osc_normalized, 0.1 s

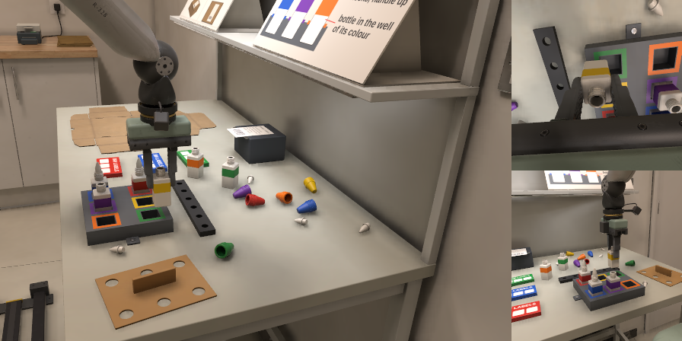R 441 95 104, 0 0 -100, -100 4 0, 31. Base. Camera 292 -695 465, 37 84 -39, 92 -38 5

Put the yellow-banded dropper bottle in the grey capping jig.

[-0.040, 0.099, -0.019, 0.006, 0.002, 0.012, 0.62, 0.000, 0.000, 0.000]
